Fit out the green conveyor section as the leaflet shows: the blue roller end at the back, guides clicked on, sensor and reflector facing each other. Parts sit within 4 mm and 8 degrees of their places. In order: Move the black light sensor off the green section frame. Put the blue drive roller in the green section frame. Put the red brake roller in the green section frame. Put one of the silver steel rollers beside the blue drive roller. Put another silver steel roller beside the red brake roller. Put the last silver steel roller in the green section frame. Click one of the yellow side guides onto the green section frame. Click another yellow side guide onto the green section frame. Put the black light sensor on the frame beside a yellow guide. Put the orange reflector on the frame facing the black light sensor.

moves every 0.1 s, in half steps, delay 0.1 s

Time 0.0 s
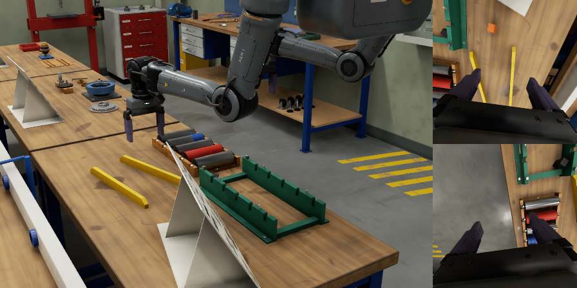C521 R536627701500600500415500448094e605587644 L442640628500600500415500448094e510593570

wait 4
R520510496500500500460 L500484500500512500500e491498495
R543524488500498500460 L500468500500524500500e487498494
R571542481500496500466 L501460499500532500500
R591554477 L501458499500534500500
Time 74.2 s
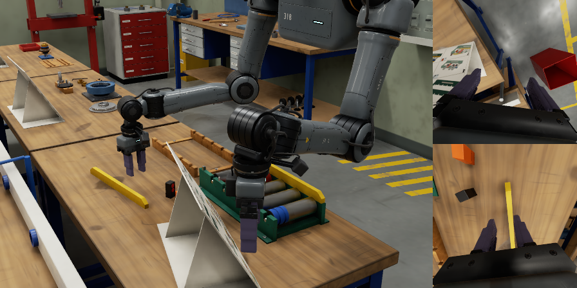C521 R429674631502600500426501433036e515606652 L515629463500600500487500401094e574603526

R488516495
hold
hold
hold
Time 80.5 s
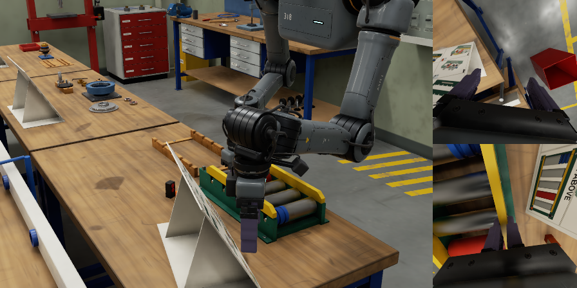C521 R514675605500600500415500448013e552603685 L515629463500600500487500401094e574603526

R500518500
R500524500
hold
hold
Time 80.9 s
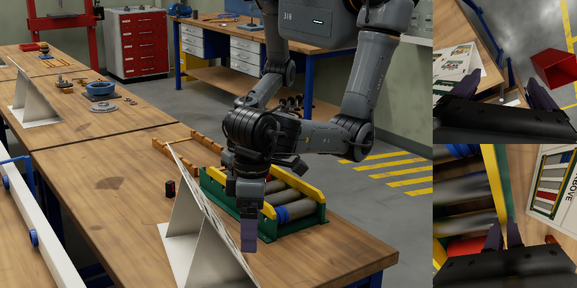C521 R514675605500600500415500448013e552603685 L515630464500600500487500401094e574603526

R500510500
R500498500
R500496500
hold
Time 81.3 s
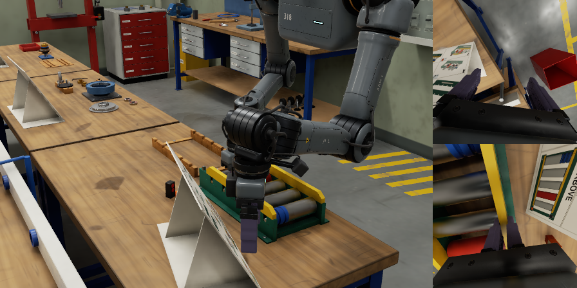C521 R514675605500600500415500448013e552603685 L515629463500600500487500401094e574603526

hold
hold
R500498500
R500500500500500500523
R500502500
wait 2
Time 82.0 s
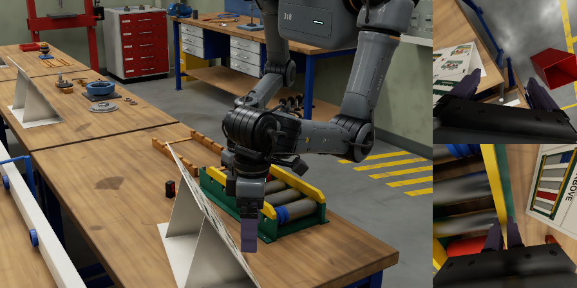C521 R514675605500600500415500448013e552603685 L515629463500600500487500401094e574603526

hold
hold
hold
hold
R500494500 L500496500
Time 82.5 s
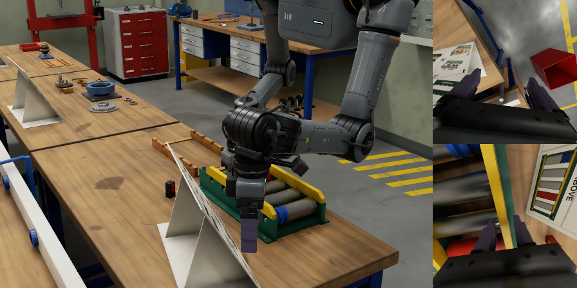C521 R514676605500600500415500448036e552603685 L515629463500600500487500401094e574603526

R500482500e501482499 L500482500e500482500
R500466500e501464499 L500464500e500464500
R500456500e501456499 L499456499e500456500
R500458500e500458500 L500458500e500458500
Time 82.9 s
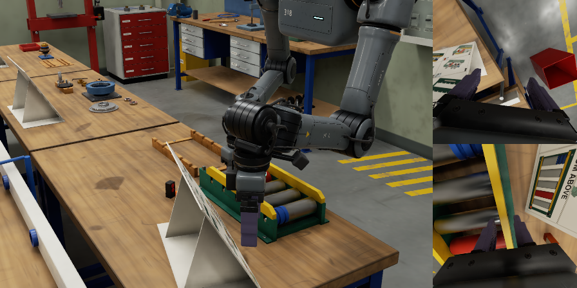C521 R514670605500600500415500448036e552596685 L515624463500600500487500401094e574597525

R500466500e499462499 L500466500e501462501
R500482500e499478499 L500482500e501478501
Re499494499
hold
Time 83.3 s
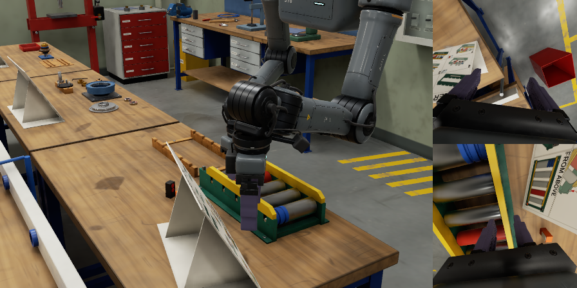C521 R514664605500600500415500448036e552591685 L515618463500600500487500401094e574592526

L500498500
hold
R500500500500498500507
R486500509500496500500
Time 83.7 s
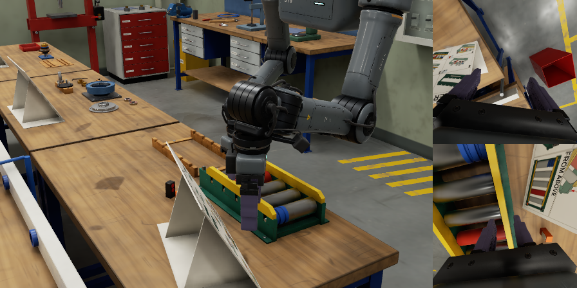C521 R514664605500600500415500448036e552591685 L515618463500600500487500401094e574592526

R464500521500492500500
R434500537500486500500
R407500551500478500500
R392500559500476500500
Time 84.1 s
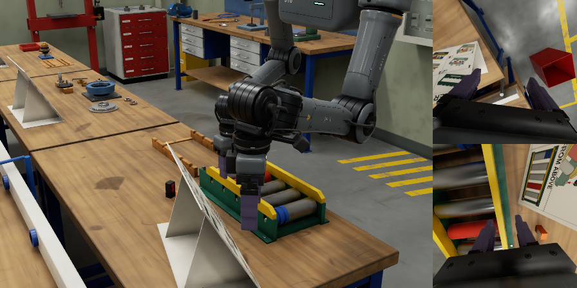C521 R503664611500600500420500441043e558592679 L515618463500600500487500401094e574592526

R388500563500474500500
R387502565500474500500e469520433
R387506565501474501500
R390516562501476501500
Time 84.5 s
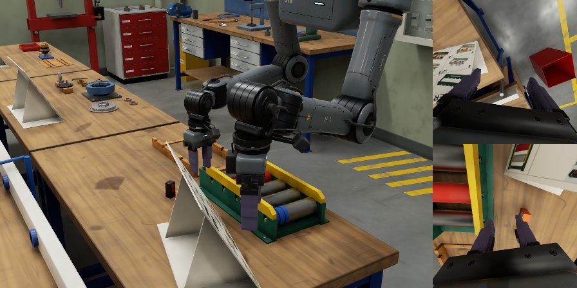C521 R478665624500600499433500426043e553596665 L515618463500600500487500401094e574592526

R399530557500478500500
R425538540500482500500
R459538525501490501500
R485528511
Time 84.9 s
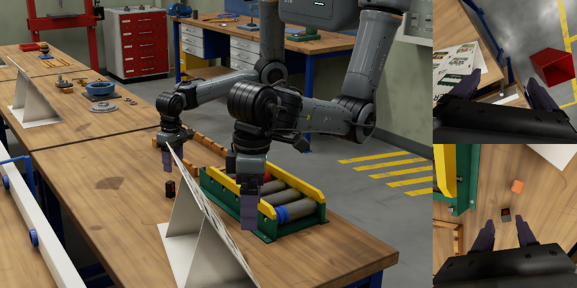C521 R459672635501600500445500417043e538597665 L515618463500600500487500401094e574592526

R497512503
hold
hold
R500500500
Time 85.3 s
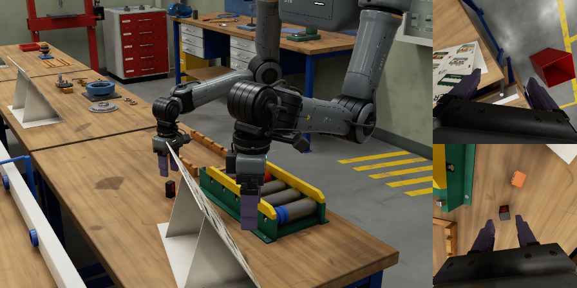C521 R458674635500600500445500416043e537597666 L515618463500600500487500401094e574592526

hold
R500504500
R499516501500498500500
R499532501500496500500
R499544499500496500500
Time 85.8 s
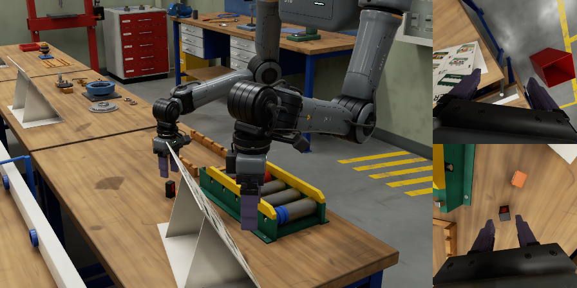C521 R458678636500600500446500416043e536597667 L515618463500600500487500401094e574592526

R500548500
R500542500
R500528500
R500512500
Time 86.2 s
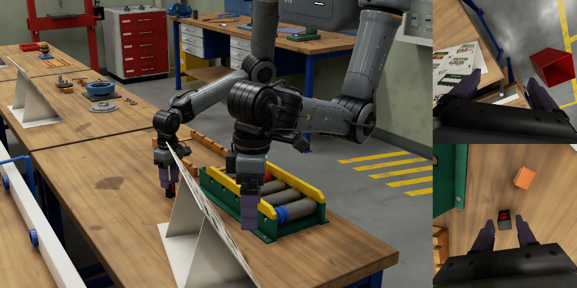C521 R458687636500600500447500415043e532596669 L515618463500600500487500401094e574592526

hold
hold
R500500500500500500469
hold
hold
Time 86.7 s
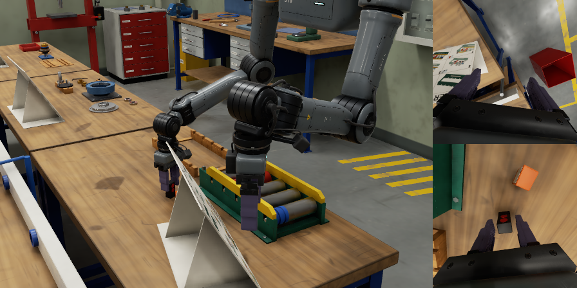C521 R458688636500600500447500415039e532596669 L515618463500600500487500401094e574592526

hold
hold
hold
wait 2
R500474500
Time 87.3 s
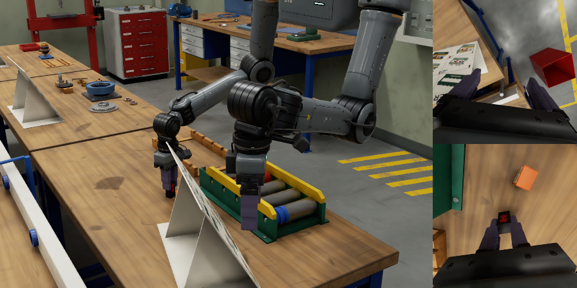C521 R458687636500600500447500415025e531596669 L515618463500600500487500401094e574592526

R501444499
R504412498500498500500
R509390502500490500500
R532396518501462499500
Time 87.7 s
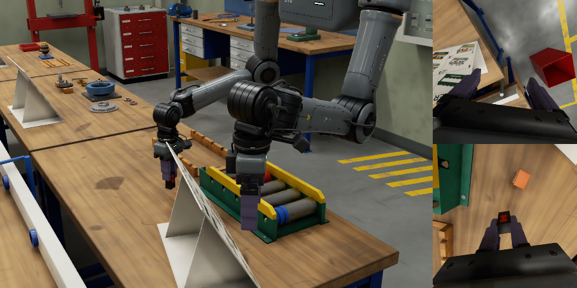C521 R459673635499600500449499414025e540597663 L515618463500600500487500401094e574592526

R560420533501434499500
R576456542501418499500e560494446
R580486543501410499500e554492471
R578506542501410499500e560488503
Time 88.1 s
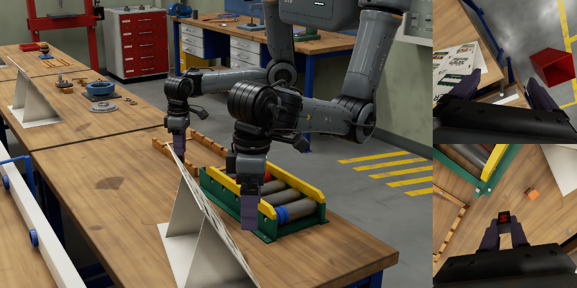C521 R471658643499600500497500400025e554596654 L515618463500600500487500401094e574592526

R574516538501416499500e560486535
R554526527501438499500e539486573
R531532517500464500500e513486593
R515522508499484499500e501492561
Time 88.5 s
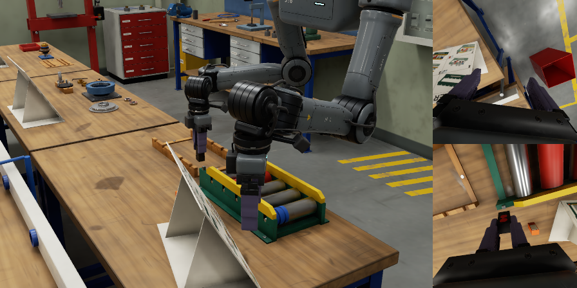C521 R485663650500600501551501414025e563593669 L515618463500600500487500401094e574592526

Re499496516
hold
hold
R497508500
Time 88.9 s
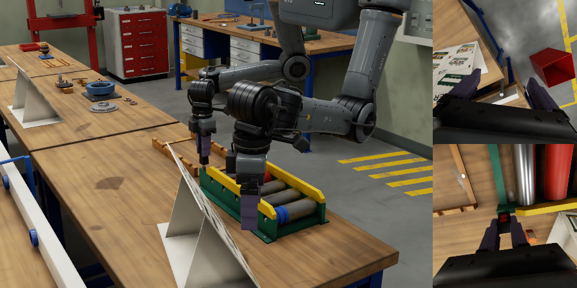C521 R486664650500600500552500415025e562593671 L515618463500600500487500401094e574592526

R499518499
R500520500
R501520501
R501518501
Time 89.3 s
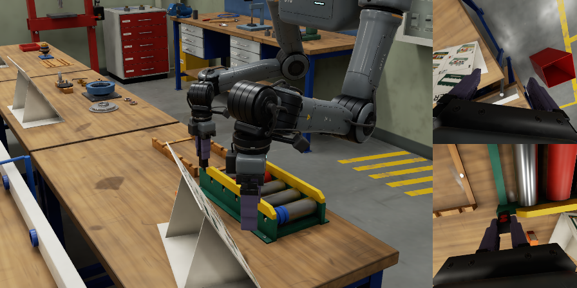C521 R486668650501600500552500415025e560591678 L515618463500600500487500401094e574592526

R499516501
hold
R500502500
hold
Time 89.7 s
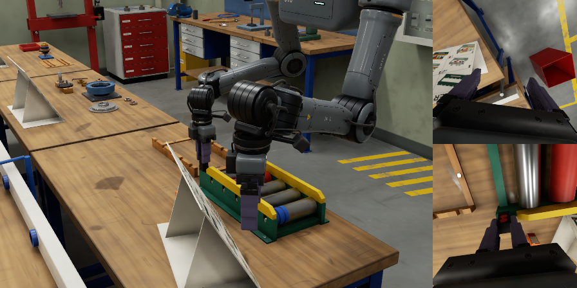C521 R486670650501600500552500415025e560591681 L515618463500600500487500401094e574592526

hold
R500500500
hold
hold
hold
R500500500500500500519
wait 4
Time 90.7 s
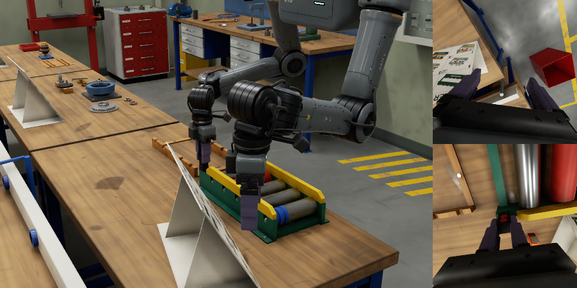C521 R486670650500600500552500415029e560591681 L515618463500600500487500401094e574592526

hold
hold
hold
R500480500
R498460496501496501496
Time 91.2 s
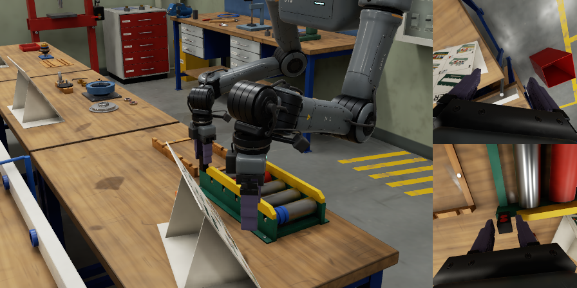C521 R486670651501600500552500415044e560591678 L515618463500600500487500401094e574592526

R488454475501470501500
R475458456500442500500e484520396
R465472441500428500500e477516409
R466488434501420499500e467512451
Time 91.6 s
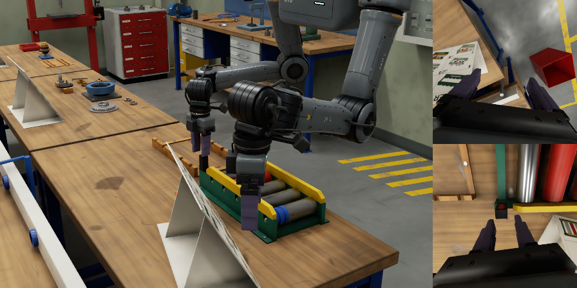C521 R482660644499600499575500433040e559595660 L515618463500600500487500401094e574592526

R463494437501418499500e458510481
R462498435500418500500e452508494
R464508435500418500500e439508507
R465520438500420500500e426508522
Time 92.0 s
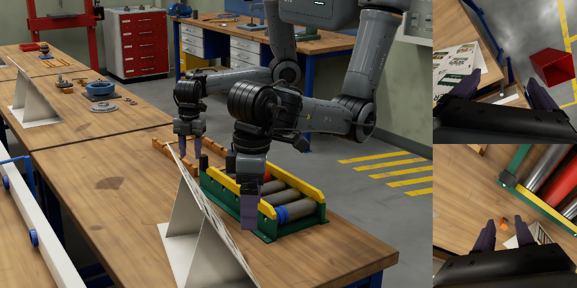C521 R474659629500600500599500490040e547597658 L515618463500600500487500401094e574592526

R466542439499428501500e405500557
R472562450499440501500e395490577
R486562477500464500500
R497548492499486499500
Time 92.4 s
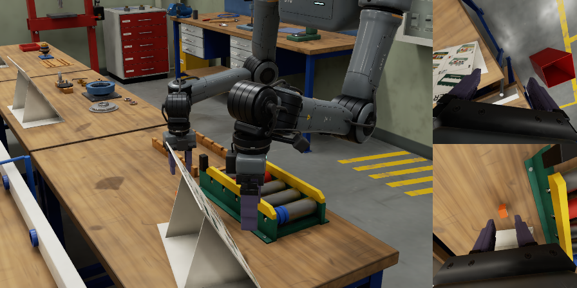C521 R468670618500600501592500540040e527595670 L515618463500600500487500401094e574592526

R501526496
hold
hold
hold
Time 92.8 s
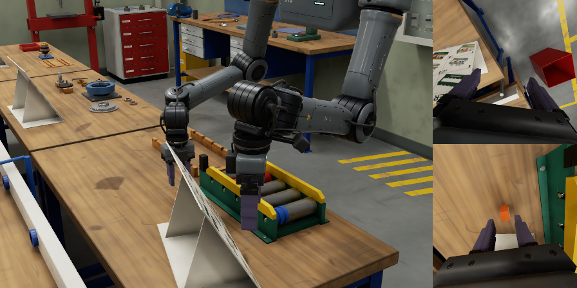C521 R468674617500600500591500542040e525595672 L515618463500600500487500401094e574592526

R500514500
R500530500500498500500
R500544500
R500550500
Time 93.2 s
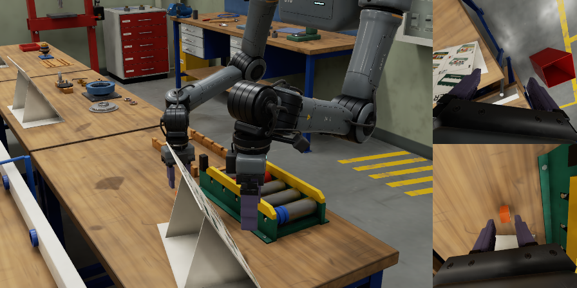C521 R468679617500600500590500543040e522594674 L515618463500600500487500401094e574592526

R500542500
R500530500
R500516500
hold
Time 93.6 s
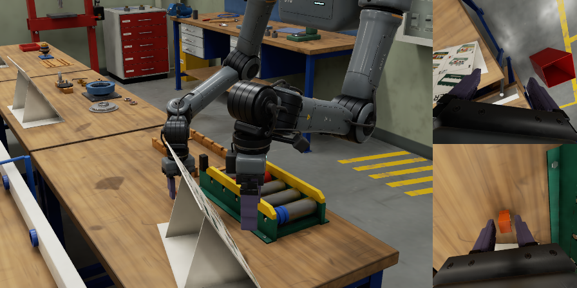C521 R468687617500600500590500543040e519593674 L515618463500600500487500401094e574592526

R500500500
R500500500500500500472
hold
R500500500
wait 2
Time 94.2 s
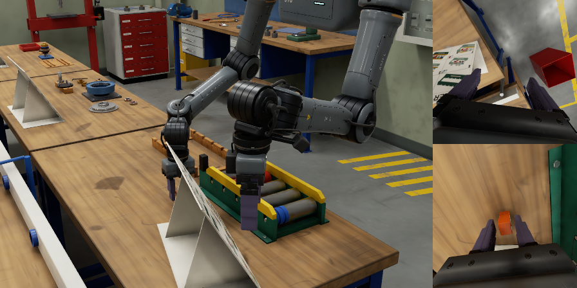C521 R468688617500600500590500543039e519593674 L515618463500600500487500401094e574592526

hold
hold
hold
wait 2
Re492496506
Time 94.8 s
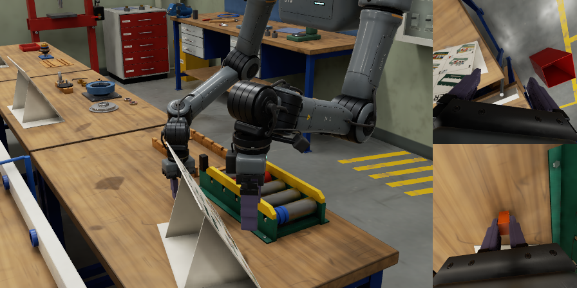C521 R468688617500600500590500543021e519593674 L515618463500600500487500401094e574592526

Re475490512
Re461484516
R499500499500500500500e455482516
Re454480515
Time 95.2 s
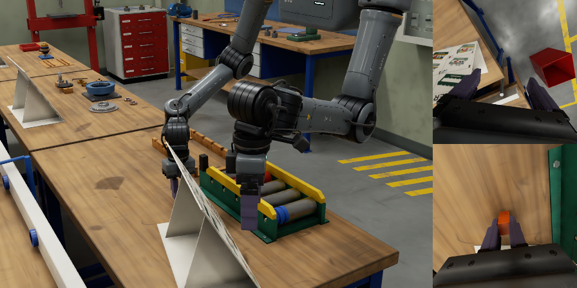C521 R467688617500600500590500543021e511590677 L515618463500600500487500401094e574592526

Re454478512
R503500500e441470514
Re450474511
Re455476505
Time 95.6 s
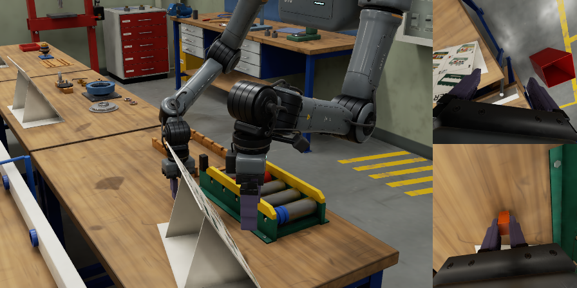C521 R468688617500600500590500543021e501585679 L515618463500600500487500401094e574592526

Re456474501
Re457474499
R500500500e459474498
R500492500e465474500
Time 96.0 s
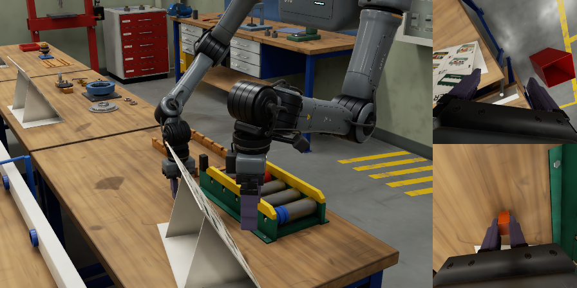C521 R468687617500600500590500543021e492580679 L515618463500600500487500401094e574592526

R500472500e476478511
R501446501
R503414503500504500500
R510398509500516500500
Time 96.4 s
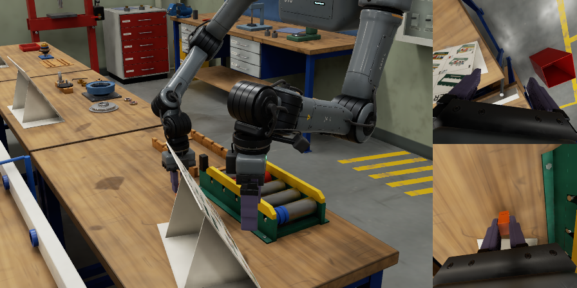C521 R468676617500600500591501542021e488575683 L515618463500600500487500401094e574592526

R528410528500544500500
R547432546501570499500
R555456556500582497500
R555476556500586500500
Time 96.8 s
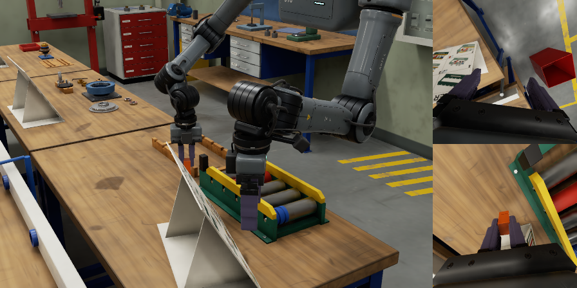C521 R477660626500600500600500497021e493571696 L515618463500600500487500401094e574592526

R556488554500586500500
R556494554499586499500
R555498556499586499500
R556500554500586500500
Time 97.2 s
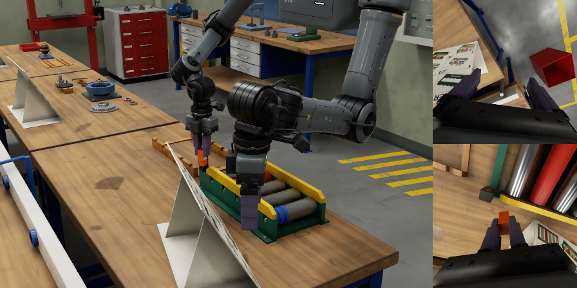C521 R489658638500600500577500437021e502567709 L515618463500600500487500401094e574592526

R556500554500586500500
R553500554500586500500
R555500556500586500500
R556502554499584499500
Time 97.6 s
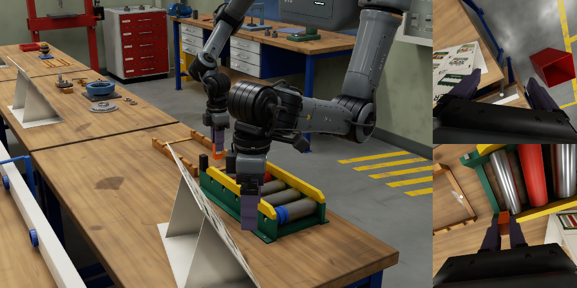C521 R501658650500600500522501402021e511560721 L515618463500600500487500401094e574592526

R556502554497584500500
R555502556499586501500
R555504556500584500500
R555508553500584500500
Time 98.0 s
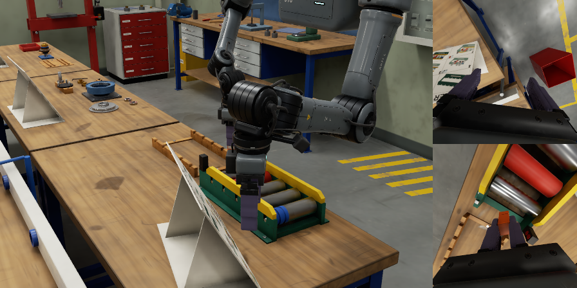C521 R513659663500600500458500409021e517548730 L515618463500600500487500401094e574592526

R553512551500582500500
R547516546500572500500
R533522535500550500500
R519522520500530500500
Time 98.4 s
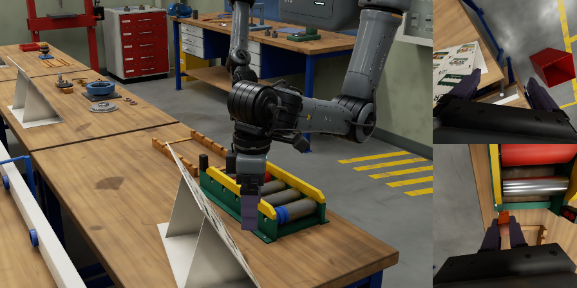C521 R523663673500600500418500443021e522542734 L515618463500600500487500401094e574592526

R509514508500514500500
hold
hold
R500512497
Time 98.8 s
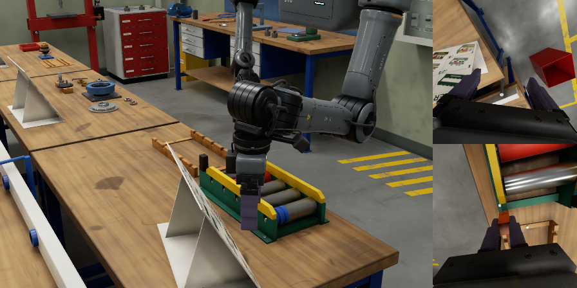C521 R524664674500600500415500448021e524542734 L515618463500600500487500401094e574592526

R500524497
R501528499
R501524499
R501514499
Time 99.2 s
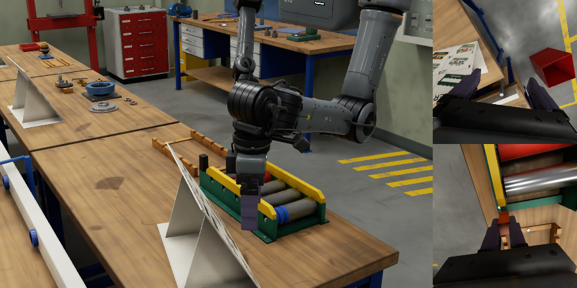C521 R524670673500600500415500448021e528547733 L515618463500600500487500401094e574592526

hold
hold
R500500500
hold
hold
hold
R500500500500500500519
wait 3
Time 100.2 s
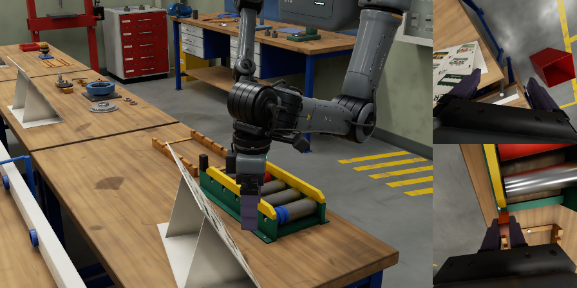C521 R524670673500600500415500448021e528547733 L515618463500600500487500401094e574592526

hold
hold
hold
hold
R500476500
